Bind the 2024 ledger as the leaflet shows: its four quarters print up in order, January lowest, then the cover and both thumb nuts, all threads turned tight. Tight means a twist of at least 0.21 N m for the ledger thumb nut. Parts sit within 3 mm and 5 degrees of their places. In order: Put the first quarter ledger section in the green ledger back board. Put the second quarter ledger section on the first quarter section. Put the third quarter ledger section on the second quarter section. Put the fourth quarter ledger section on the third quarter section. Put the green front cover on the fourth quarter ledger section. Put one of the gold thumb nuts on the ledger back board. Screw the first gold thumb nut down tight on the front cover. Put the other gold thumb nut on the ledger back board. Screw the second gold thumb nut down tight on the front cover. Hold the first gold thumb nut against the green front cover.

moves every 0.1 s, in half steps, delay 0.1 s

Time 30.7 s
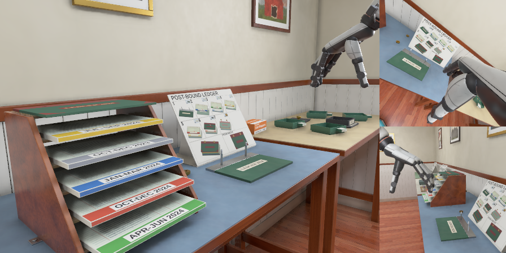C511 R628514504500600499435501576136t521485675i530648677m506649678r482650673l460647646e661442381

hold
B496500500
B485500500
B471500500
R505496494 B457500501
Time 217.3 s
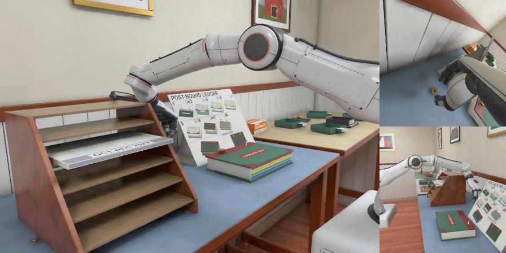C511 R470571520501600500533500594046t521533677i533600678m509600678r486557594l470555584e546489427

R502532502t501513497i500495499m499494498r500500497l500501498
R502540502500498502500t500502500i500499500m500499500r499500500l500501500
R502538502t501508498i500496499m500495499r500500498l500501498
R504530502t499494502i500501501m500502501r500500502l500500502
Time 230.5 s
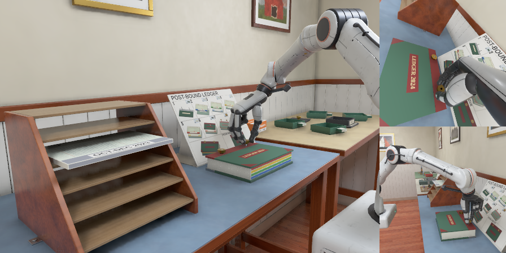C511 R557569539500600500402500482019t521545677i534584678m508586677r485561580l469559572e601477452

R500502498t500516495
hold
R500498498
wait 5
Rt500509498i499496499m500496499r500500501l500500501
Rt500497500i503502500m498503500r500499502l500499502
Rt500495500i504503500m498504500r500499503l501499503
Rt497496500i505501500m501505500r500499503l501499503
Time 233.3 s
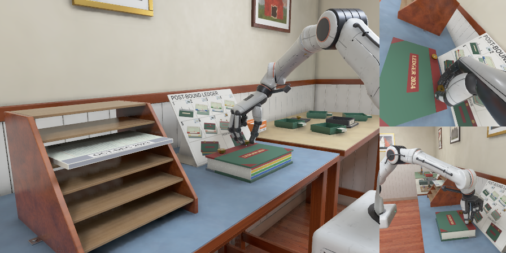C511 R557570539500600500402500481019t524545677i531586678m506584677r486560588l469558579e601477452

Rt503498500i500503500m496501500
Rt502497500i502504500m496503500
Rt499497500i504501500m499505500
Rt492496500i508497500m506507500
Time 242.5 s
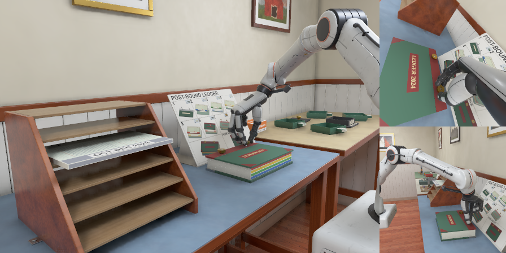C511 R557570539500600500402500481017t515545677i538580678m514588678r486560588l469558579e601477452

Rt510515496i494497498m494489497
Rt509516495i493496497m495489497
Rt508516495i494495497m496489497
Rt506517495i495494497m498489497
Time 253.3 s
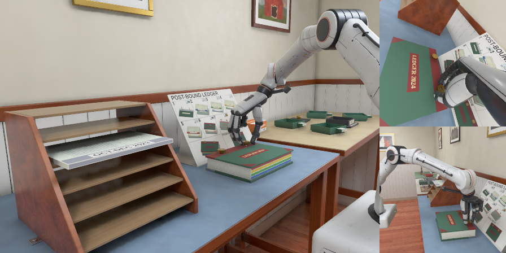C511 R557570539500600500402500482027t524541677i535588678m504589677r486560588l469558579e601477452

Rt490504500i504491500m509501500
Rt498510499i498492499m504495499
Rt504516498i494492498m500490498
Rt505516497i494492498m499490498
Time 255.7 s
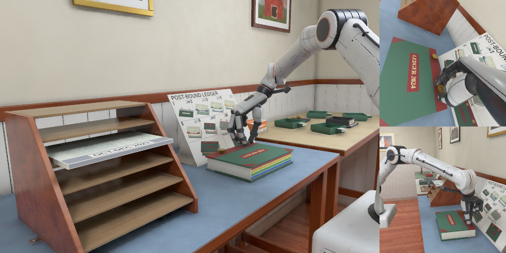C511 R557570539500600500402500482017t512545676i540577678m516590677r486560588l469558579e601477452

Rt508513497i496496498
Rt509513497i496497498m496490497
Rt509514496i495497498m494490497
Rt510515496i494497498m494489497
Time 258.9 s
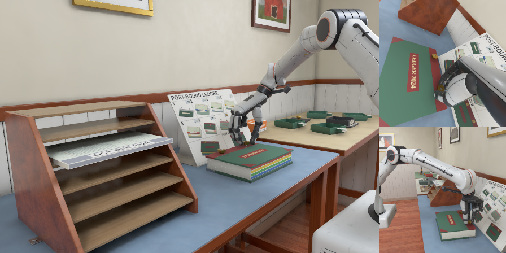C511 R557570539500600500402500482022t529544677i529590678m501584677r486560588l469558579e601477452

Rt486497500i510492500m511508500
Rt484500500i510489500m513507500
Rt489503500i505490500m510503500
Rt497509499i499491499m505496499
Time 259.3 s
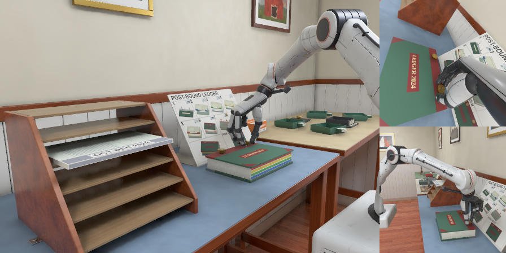C511 R557570539500600500402500481027t516540677i541584679m511593677r486560588l469558579e601477452

Rt503515498i494492498m501491498
Rt505516497i493492498m499489498
Rt508514497i495496498m498490497
Ri496496498m496490497
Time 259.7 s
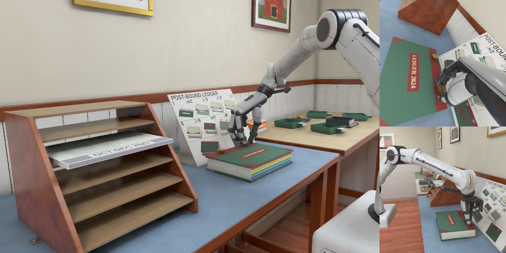C511 R557570539500600500402500482016t512546677i539577678m516590677r486560588l469558579e601477452

Rt509514497i496497498m495490497
Rt509514496i495497498m494490497
Rt509515495i494497497m494490497
Rt509516495i494497497m494489497
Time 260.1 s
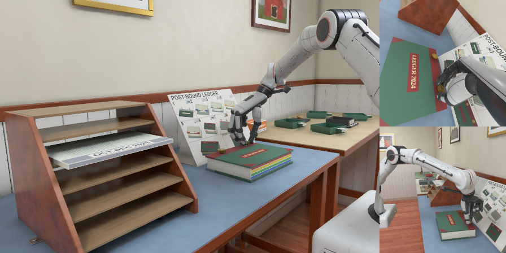C511 R557570539500600500402500481019t518545677i536582679m511587677r486560588l469558579e601477452

Rt508516495i494496497m495489497
R500498498t507516496i495495498m497489498
Rt505516496i496494498m499490497
Rt503500500i499501500m497500501
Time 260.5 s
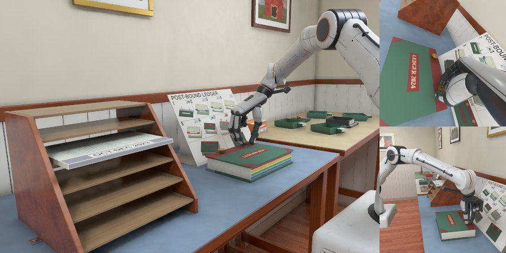C511 R557570540500600500402500482018t525546677i530587678m505583677r486560588l469558579e601477452

Rt503497500i501504499m495503500
Rt501496500i503503499m496504500
Rt496496500i506499500m502506500
Rt489497500i510494500m509508500
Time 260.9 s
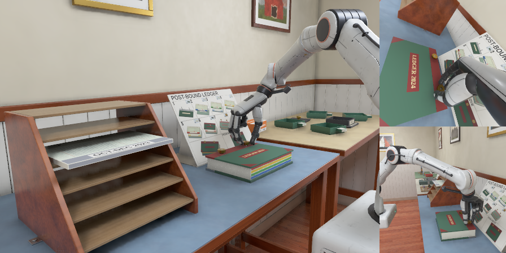C511 R557570539500600500402500482023t529543677i530591678m500584677r486560588l469558579e601477452

Rt484499500i511489500m513508500
Rt487501500i507489500m512505500
Rt493506499i501492499m507499499
Rt501512498i496492498m502493498
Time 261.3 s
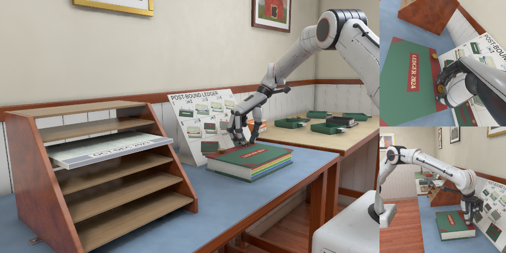C511 R557570539500600500402500481025t514541677i542581678m513593677r486560588l469558579e601477452

Rt504517497i494492498m499489498
Rt508514498i495495499m498489498
Ri495496499
Rt508514497i496497498m496490497
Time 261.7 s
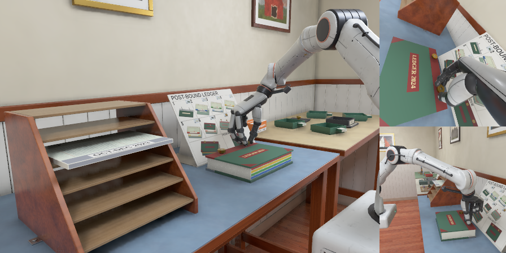C511 R557570539500600500402500482016t513546677i539577678m516589677r486560588l469558579e601477452

Rt509514496i495498498m495490497
Rt509515496i495498498m494490497
Rt509516496i494497498m494489497
Rt508516496i494496498m495489497
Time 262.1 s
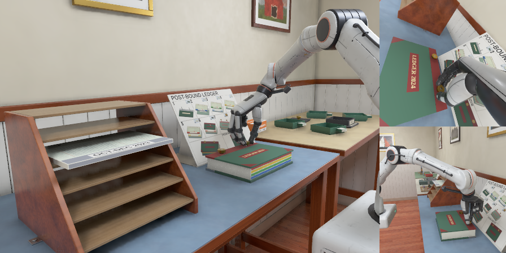C511 R557570540500600500402500481019t518545677i536582679m512587678r486560588l469558579e601477452

Rt507517495i494495497m496489497
Rt506517495i495495497m497489497
Rt504501499i498502499m497499500
Rt503498499i500503499m496502500
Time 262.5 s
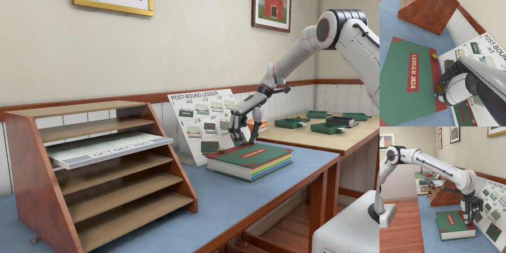C511 R557570540500600500402500481018t527546677i528588678m504582677r486560588l469558579e601477452

Rt503497500i502503500m496504500
Rt499497500i504501500m499505500
Rt492496500i508496500m506507500
Rt485497500i511491500m512508500
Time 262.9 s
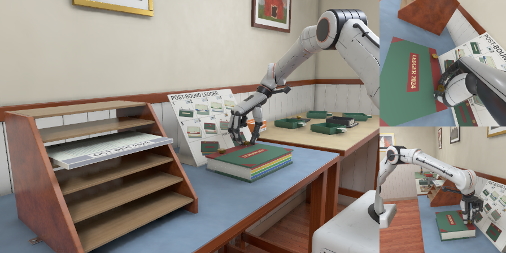C511 R557570539500600500402500482024t529543677i531591678m500585677r486560588l469558579e601477452

Rt484499500i510489500m513506500
Rt490503500i504491500m509501500
Rt498510499i498492499m504495499
Rt504516498i494492498m500490498
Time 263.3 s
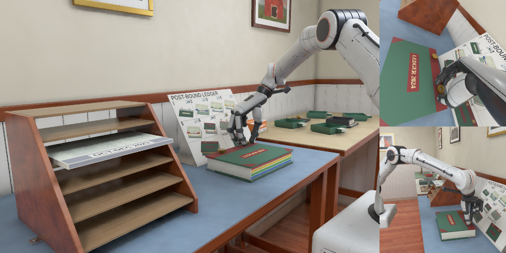C511 R557570539500600500402500481024t512541677i543580678m514593677r486560588l469558579e601477452

Rt505516497i494493498m499490498
Rt508514497i495496498m498490497
Ri496497498m497491497
Rt509514497i495497498m495490497
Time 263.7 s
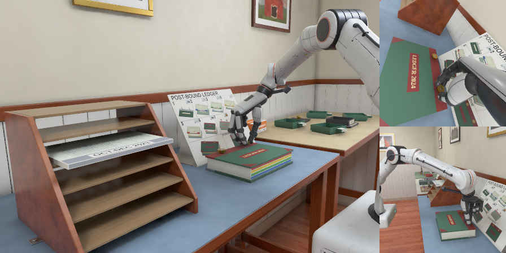C511 R557570539500600500402500482016t513546677i539577678m516589677r486560588l469558579e601477452

Rt510514496i495497498m494490497
Rt510515496i494497498m494489497
Rt509516496i494497498m494488497
Rt508516495i493496497m495488497
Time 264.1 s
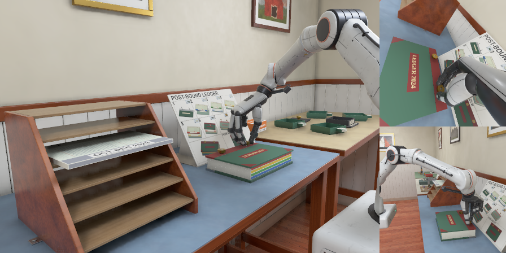C511 R557570539500600500402500482019t519545677i535583679m510587678r486560588l469558579e601477452

Rt506517495i494495497m497488497
Rt504517495m499490497
R500498496t503499500i500502500m497501500
Rt503497500i502504500m495504500
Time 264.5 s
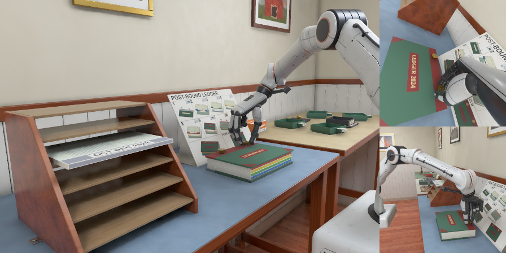C511 R557570540500600500402500481018t528546677i528588678m504581677r486560588l469558579e601477452

Rt501496500i504503500m497505500
Rt495496499i507499499m503507500
Rt487497500i510493500m510508500
Rt484499500i510489500m513507500
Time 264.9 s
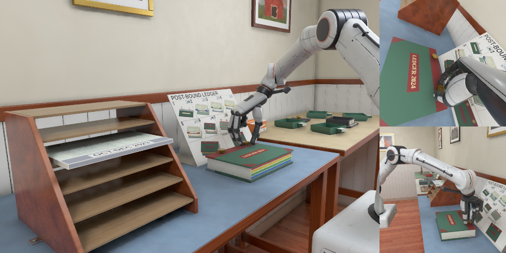C511 R557570539500600500402500482026t526541677i534590678m503588677r486560588l469558579e601477452

Rt487502500i506490500m511503500
Rt495507499i500491499m506497499
Rt501514498i495492498m502492498
Rt505517497i494492498m499489498
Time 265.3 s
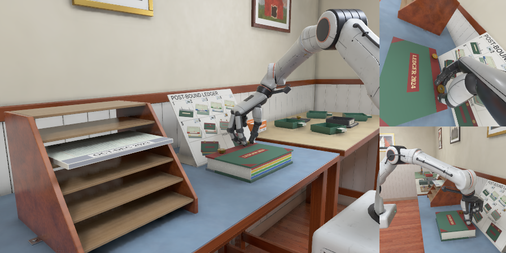C511 R557570539500600500402500481021t512543677i542579678m515592677r486560588l469558579e601477452

Rt508514498i495496499m498490498
hold
Rt509513497i496497498m496491497
Rt509514496i495497498m494490497
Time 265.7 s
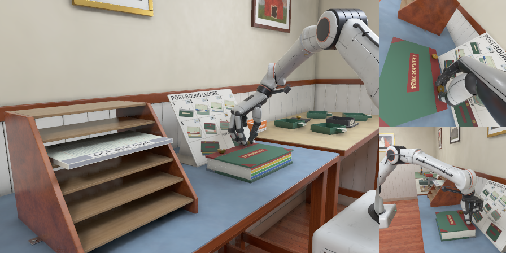C511 R557570539500600500402500482017t513545677i538578679m516589677r486560588l469558579e601477452

Rt510515496i494497497m493490497
Rt510515496i494497498m494489497
Rt509516495i494496497m495489497
Rt507517495i494495497m497489497
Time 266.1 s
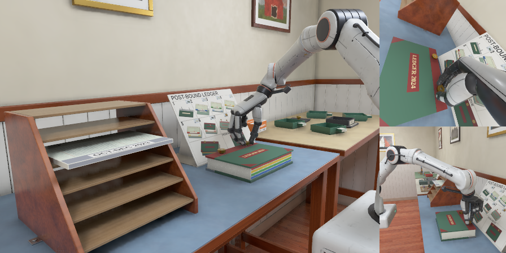C511 R557570539500600500402500481019t521545677i534584679m508586677r486560588l469558579e601477452

Ri495494497m498489497
Rt503501500i498502500m497499500
Rt503498500i501504500m496502500
Rt502497499i503504499m496504500
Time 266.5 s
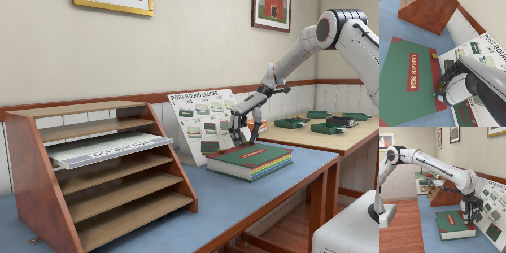C511 R557570540500600500402500481019t528545677i528588678m503582677r486560588l469558579e601477452

Rt498496499i506500499m500505500
R500498498t490496500i509495500m507507500
Rt484498500i511490500m513508500
Rt485500500i508489500m513506500
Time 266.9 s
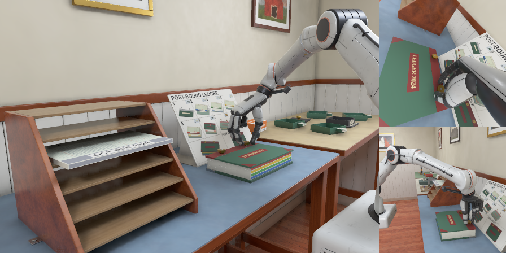C511 R557570539500600500402500482026t526541676i535589678m503588677r486560588l469558579e601477452

Rt492505500i503491500m508500500
Rt500511499i497492499m503494499
Rt504517498i493492498m500489498
Rt507515497i494495498m498489497
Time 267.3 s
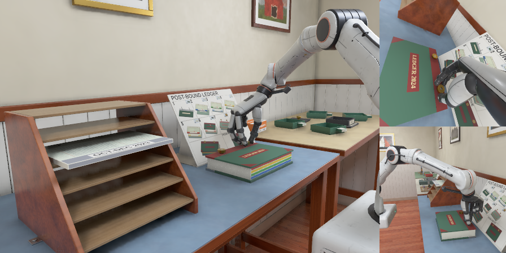C511 R557570539500600500402500481018t512544677i542577678m515591677r486560588l469558579e601477452

Rt508513497
Rt509513497i496496498m496491497
Rt509514497i495497498m495490497
Rt509514496i494497498m494490497
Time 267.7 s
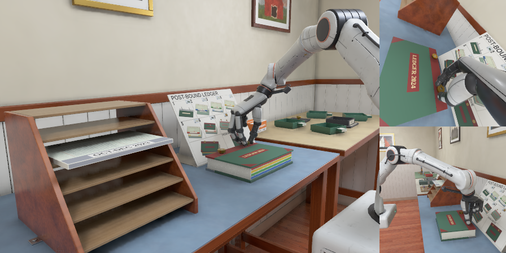C511 R557570539500600500402500482017t515545677i538579678m514588677r486560588l469558579e601477452

Rt509515496i494497498m494489497
Rt509516495i494496497m495489497
Rt508516496i494495497m496489497
Rt506517495i495495497m497489497
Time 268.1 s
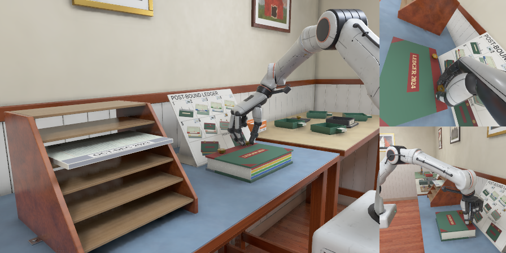C511 R557570539500600500402500481019t522545677i533585679m508585677r486560588l469558579e601477452

Rt504501499i497501499m497498500
Rt503499499i500503499m496501500
Rt503497500i502504500m496503500
Rt500497500i504502500m498504500
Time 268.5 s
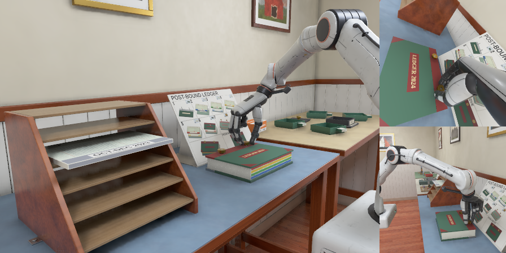C511 R557570539500600500402500482021t529544676i529589678m502583677r486560588l469558579e601477452

R500498498t493496500i508497500m504507500
Rt486497500i510492500m511508500
Rt484499500i510489500m514507500
Rt489503500i505490500m510503500
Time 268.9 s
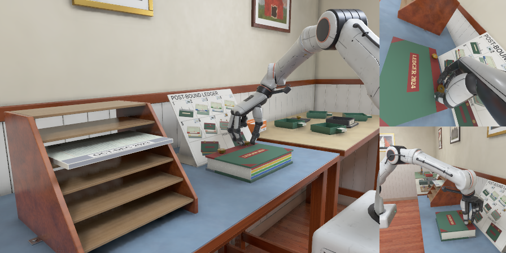C511 R557570539500600500402500482027t522541677i537587678m505590677r486560588l469558579e601477452

Rt496509499i499492499m505496499
Rt502515498i494492498m501491498
Rt505516497i493492498m499489498
Rt508514498i495496499m498490498
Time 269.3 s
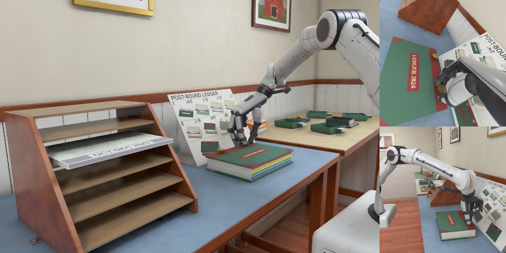C511 R557570539500600500402500482017t512545676i540577678m516590677r486560588l469558579e601477452

Rm497490497
Rt509514497i496497498m495490497
Rt509515496i495497498m494490497
Rt510515496i494497498m494489497
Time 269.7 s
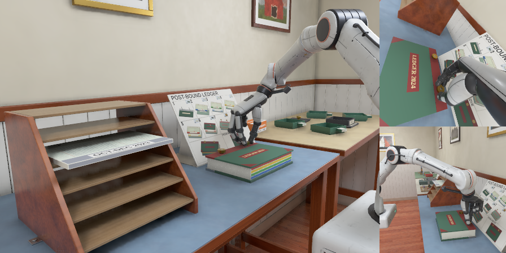C511 R557570539500600500402500482018t515545677i537579679m515589678r486560588l469558579e601477452

Rt509516495i494497497m495489497
Rt508516495i494496497m495489497
Rt507517495i495495497m496489497
Ri496494498m498490497
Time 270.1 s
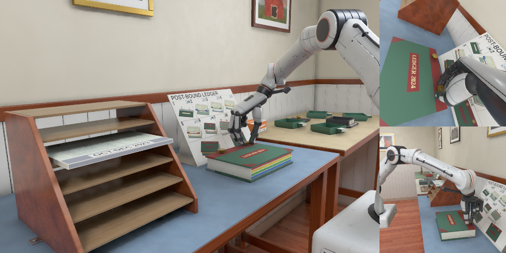C511 R557570540500600500402500481019t523545677i532586679m507584678r486560588l469558579e601477452

Rt503500499i499501499m497500500
Rt503497499i501504499m496503500
Rt502496500i503503499m497504500
Rt497496500i506500500m502506500
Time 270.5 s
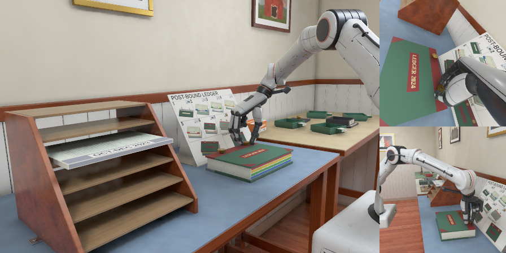C511 R557570539500600500402500481020t528544676i529589678m502583677r486560588l469558579e601477452

R500498498t489497500i510494500m508508500
Rt484499500i511489500m513508500
Rt486501500i507489500m512505500
Rt493506500i501491500m507499500
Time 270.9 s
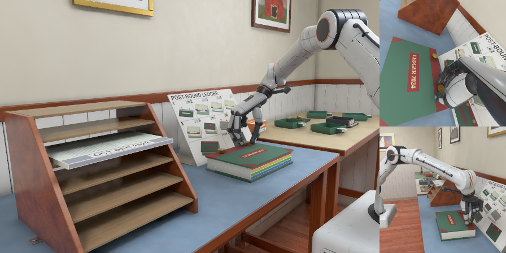C511 R557570539500600500402500482026t519541676i540585678m508592677r486560588l469558579e601477452

Rt501512499i496492499m502493499
Rt504517497i493492498m499489498
Rt508514497i495496498m498490497
Rm497490497
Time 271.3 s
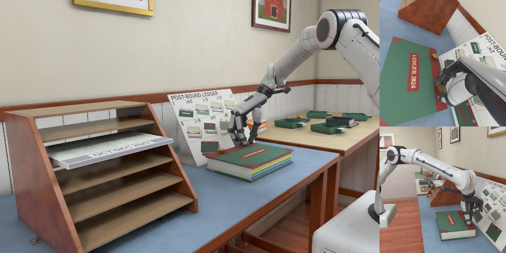C511 R557570539500600500402500482016t512546677i540576678m516590677r486560588l469558579e601477452

Rt509513497i496497498m496490497
Rt509514497i495497498m495490497
Rt509514496i494498498m494489497
Rt509515496i494497498m494489497
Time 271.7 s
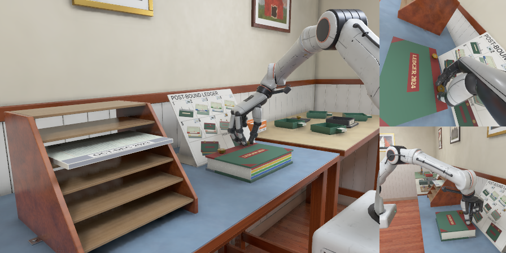C511 R557570539500600500402500482018t516545677i537580678m513589678r486560588l469558579e601477452

Rt509516496i494496498m495488497
Ri494495498m496489497
Rt505517495i495494497m498490497
Rt503501499i498501499m497499500
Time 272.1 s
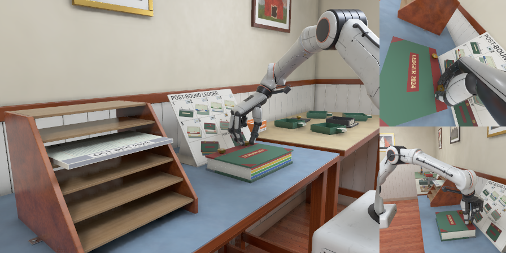C511 R557570540500600500402500481018t525545677i531586679m505583678r486560588l469558579e601477452

Rt503498499i501503499m496502500
Rt503497499i502504499m496503500
Rt499497500i504501500m499505500
Rt492496500i508497500m506507500
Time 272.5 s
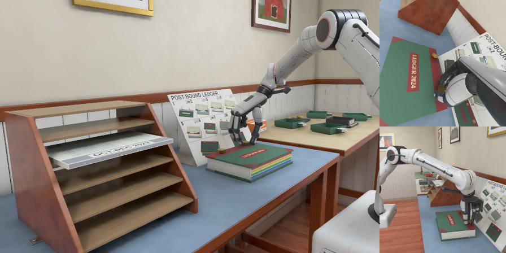C511 R557570539500600500402500482022t529544676i530590678m501584677r486560588l469558579e601477452

Rt485498500i511491500m512508500
Rt485500500i510489500m513506500
Rt490503500i504491500m509502500
Rt498510499i498492499m504495499
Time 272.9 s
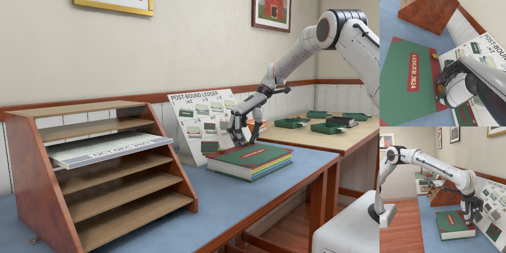C511 R557570539500600500402500481026t515541676i541583678m511592677r486560588l469558579e601477452

Rt503516498i494492498m500490498
Rt505516497i494492498m499490498
Rt508513498i495496499m498491498
Rt509513497m497491497
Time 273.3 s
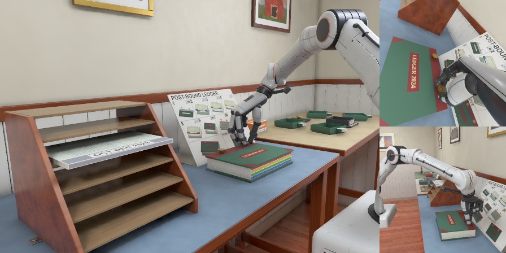C511 R557570539500600500402500482016t512546677i539577678m516589677r486560588l469558579e601477452

Rt509513497i495497498m495490497
Rt510514496i495497497m494490497
Rt510515496i494497497m494489497
Rt509516495i493497497m495489496
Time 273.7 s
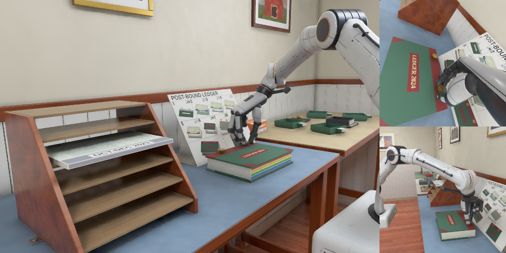C511 R557570539500600500402500481019t518545677i536582678m511587678r486560588l469558579e601477452

Rt508516496i493496498m496489497
Rt506517496m497489497
Ri496494497m498489497
Rt503500499i500502499m496500500
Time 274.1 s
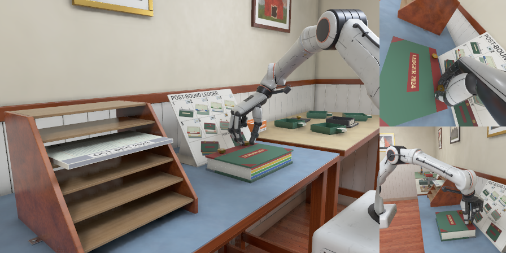C511 R557570540500600500402500482019t526545677i529587679m505583677r486560588l469558579e601477452

Rt503497499i502504499m495503500
Rt501496499i504502499m498505500
Rt495496500i507499500m503507500
R500498498t488497500i510493500m510508500
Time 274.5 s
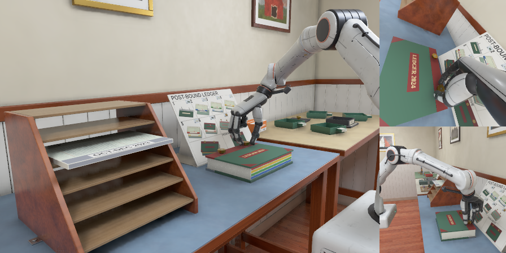C511 R557570539500600500402500482023t529543676i530591678m500585677r486560588l469558579e601477452

Rt484499500i510489500m513507500
Rt487502500i506490500m511504500
Rt495507499i500492499m506498499
Rt502513498i495492498m502492498
